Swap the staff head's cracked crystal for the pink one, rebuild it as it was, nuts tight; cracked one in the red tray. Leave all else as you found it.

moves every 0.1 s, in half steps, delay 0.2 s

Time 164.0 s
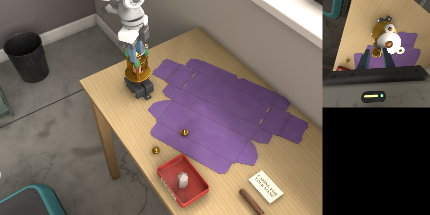C552 R479688448500600500529500596032e408590403

R500500500500474500500
R500500500500560500500
R500500500500608500500
R500500497500618500500
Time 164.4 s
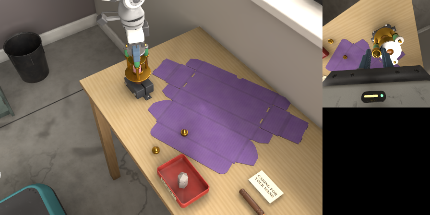C552 R478688448500600500487500599024e408590403

R500500497500620500500
R500500497501620501500
R500500497501620501504
R500500497501620501500
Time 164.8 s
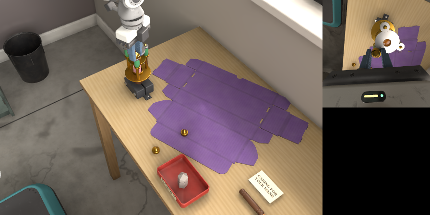C552 R478688448500600500571500571024e408590403

R500500497500620500500
R500500497501620501500
R500500497501620501500
R499500496501620501500
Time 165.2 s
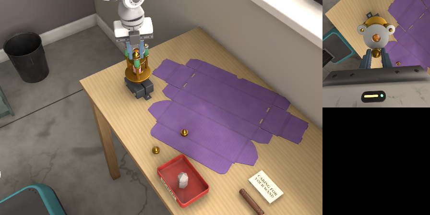C552 R479688448500600500600500505024e408590403

R499500496501620501500
R499500496501620501500
R497500497501618501500
R497500497500618503500
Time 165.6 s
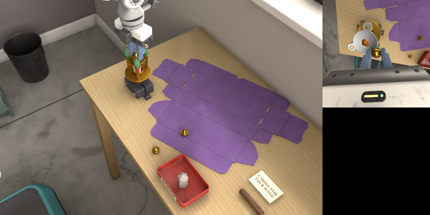C552 R479688448501600500563500422024e407589403

R497500497503620503500
R497500497503620503500
R497500497501620501500
R499500499501620501500
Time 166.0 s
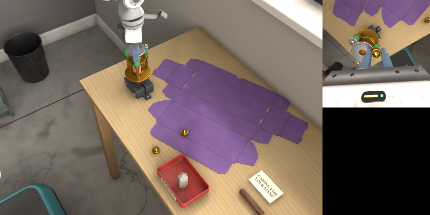C552 R479688448501600500495500400024e408590403

R499500499501620501500
R499500499501620501500
R499500499501618501500
R499500499501618501500
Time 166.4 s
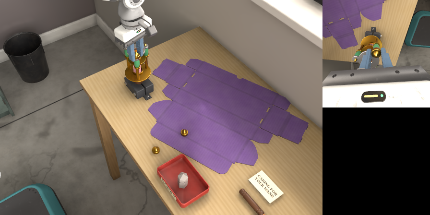C552 R479688448500600500423500437024e408590403

R499500499503618500500
R499500499503618500500
R499500499501618501500
R499500499501612501500
